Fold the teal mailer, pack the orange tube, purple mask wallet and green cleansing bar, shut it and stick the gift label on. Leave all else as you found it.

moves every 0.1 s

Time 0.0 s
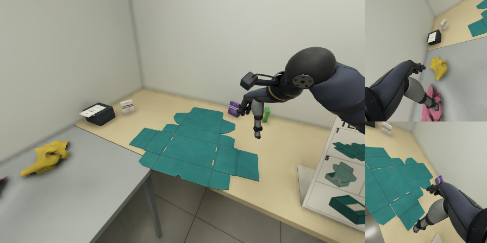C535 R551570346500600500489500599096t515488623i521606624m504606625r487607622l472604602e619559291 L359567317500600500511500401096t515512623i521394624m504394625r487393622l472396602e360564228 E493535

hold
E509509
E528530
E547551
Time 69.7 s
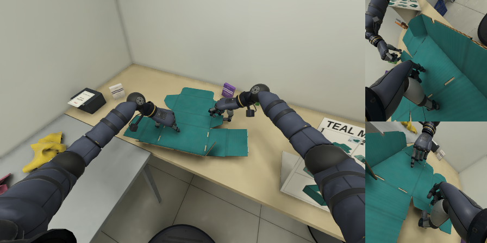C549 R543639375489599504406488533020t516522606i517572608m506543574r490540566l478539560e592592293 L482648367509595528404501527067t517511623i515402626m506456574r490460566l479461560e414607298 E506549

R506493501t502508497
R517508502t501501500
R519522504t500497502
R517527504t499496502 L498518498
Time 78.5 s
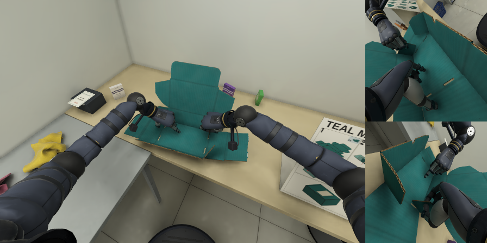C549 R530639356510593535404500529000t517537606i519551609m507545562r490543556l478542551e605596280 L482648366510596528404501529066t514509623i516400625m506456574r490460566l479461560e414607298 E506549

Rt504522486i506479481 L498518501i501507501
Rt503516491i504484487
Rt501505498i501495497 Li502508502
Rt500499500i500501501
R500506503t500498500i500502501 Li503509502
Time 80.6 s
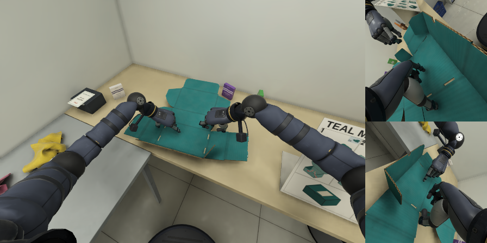C549 R532630351507597523404500529018t517524607i517570608m506544574r490540566l479539559e608592281 L483648366509596528404501528066t514509623i515400625m506456574r490460566l479461560e414607298 E506549

hold
hold
hold
R500502502
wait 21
Rt500499503i499502504m500499503
Rt501491511i499512512m499501517r500498510l500499503
Rt502478516i501525516m498519539r498507535l501499521
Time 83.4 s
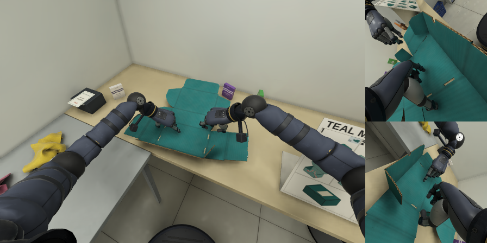C549 R532630351508597523404500529026t517519614i516578617m506543584r490539571l479538561e608592281 L483648366509596528404501528066t514509623i515400625m506456574r490460566l479461560e414607298 E506549

Rt499469514i502527512m498552547r495538553l498518544
Rt498474506i505522504m499555534r496562544l493554543
Rt497484500m500544512r497555523l490563523
Ri503504499m500521500r502530503l495544502
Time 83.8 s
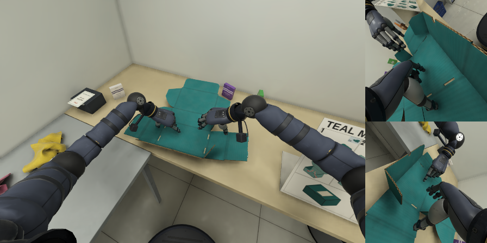C549 R532630351508597523404500529096t516489623i520604625m504601626r486597624l472592608e608592281 L483648366509596528404501528066t514509623i515400625m506456574r490460566l479461560e414607298 E506549

Rr502514498l499521493
Rl501508496
Rt500502501i500499500m500499500r500503499l501503499
R494502503498500501500t500514501i500490501m500490500r500491500l501491504
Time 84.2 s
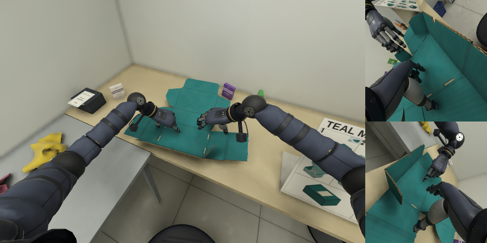C549 R532630351507597523404500529096t515489623i521604625m504605625r487605622l472602603e608592281 L483648366509596528404501528066t514509623i515400625m506456574r490460566l479461560e414607298 E506549

R485501502495501502500t500515501i500488501m500487500r500488500l500492504 Li504509502
R472500502490502503500i500489500m500488500r500489500
R461500501486503504500t500503502i500499501m500501501r500496500
R461508501487503505500t499512500i500482500m500481500r500483500l500488503
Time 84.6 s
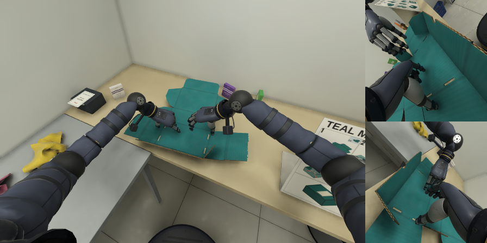C549 R518630349502600508405500532077t515503626i521594626m504595626r488593622l472595607e600593287 L483648366509596528404501528067t514510623i516400625m506456574r490460566l479461560e414607298 E506549

R469519501490503504500t500507498i500491500m500490500r500491500l501491502
R481530501493502502500t500499498i500500499m500498499r500501500l501500500e484510503
R492535502l501504499e491511498
R498534502e496512494
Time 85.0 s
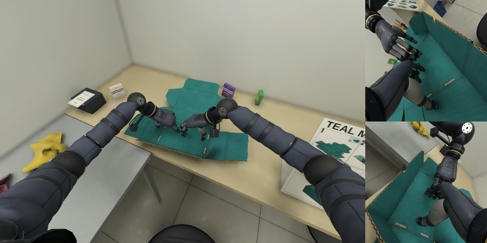C549 R512642349500600499406500535070t515504625i521590626m504589625r487590622l473591608e592597289 L483648366509596528404501528067t514510623i516400625m506456574r490460566l479461560e414607298 E506549

R500528502l500501500e497510494
R500520502l500500501
R499514501l500501500
R499512500l500501500
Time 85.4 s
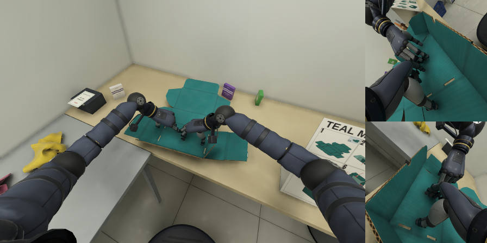C549 R511648349499600501406499535073t515502624i521591626m504589625r487591622l473592608e591600288 L483649367509596528404501528066t514510623i516400625m506456574r490460566l479461560e414607298 E506549

R499515499499500500500m500502501
R499517499
R500517499t501502501m500503501
Rt502503501m500504501
Rt502504501m500505501
Ri501502500
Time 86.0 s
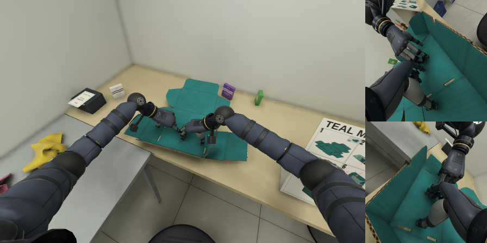C549 R511648349499600501406499535073t514501624i521590626m504588625r487591622l473592608e591601288 L483649367510595528404501528067t514510623i515400625m506456574r490460566l479461560e414607298 E506549

Rt503505501i501503500m500506501
hold
Rt503506501m500507501
Rt504506500
Rm501507501
Rm501508501
Rt504506501i501502500
hold
Rt504507501
Rm500508501
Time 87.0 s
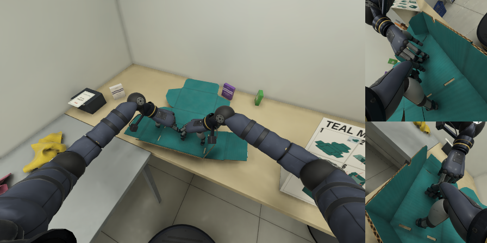C549 R511648349500600501406499535074t514502624i521591626m504590625r487591622l473592608e591601288 L482649367510595528404501528067t514510623i515400625m506456574r490460566l479461560e414607298 E506549

hold
Rt505507501i500501499
hold
Rt505508501m500508501
Ri500499500m500508502
Ri500499501
hold
Rt506508501m499508502
Rt506509501
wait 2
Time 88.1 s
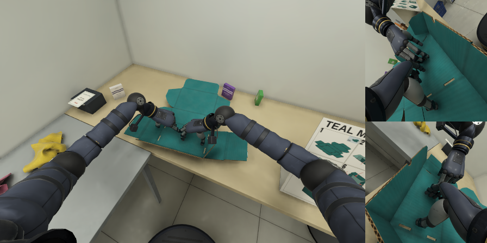C549 R511648349499600502406499534074t514502624i521591626m504590625r487591622l473592608e591601288 L482649367510595528404501528067t514510623i515400625m506456574r490460566l479461560e414607298 E506549

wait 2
Rm500509501
Rt507510501 L497517501
L497508501497500503500
L497496501496500503500
Rm499509501 L498478501496500502500
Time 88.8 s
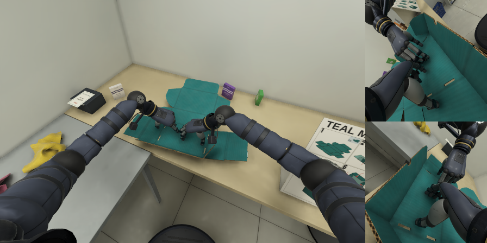C549 R511648349499600501406499534074t515502624i521591626m505590625r487591622l473592608e591600288 L482648366508596526404500528062t518508623i518405626m506456574r490460566l479461560e414606298 E506549

L498463503496499501500t499502501i501502501
L494460506494495499500t497503500i497490498
Rt505511501m498510501 L488467509491491498500t497504499i497487497
L483477511489487497500t498502499i497489497
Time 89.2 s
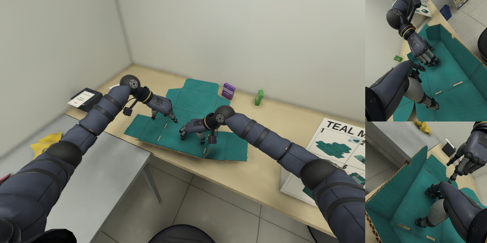C549 R511648349500600501406499534074t515502624i521591626m505590625r487591622l473592608e591600288 L479630367507598516402504519069t516511623i516398625m506456574r490460566l479461560e413601303 E506549

Rt505512501 L481484512488485496500
L480488512488485495500
Rm498510502 L480488513489485495500
L480488513489485495500
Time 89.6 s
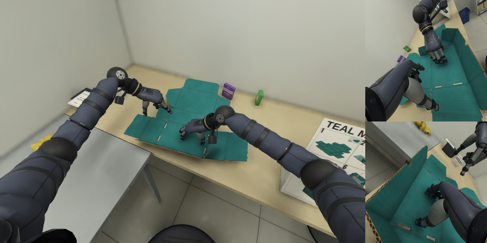C549 R511648349500600501406499534074t515502625i521591626m504590625r487591622l473592608e591600288 L470624371512599501401512494072t515512623i515394624m506456574r490460566l479461560e410598303 E506549

Rm497511502 L479488513489485496500
Rm497511501 L479489512489485496500
Rt505513501 L479489513489485496500
L480490513489485495500
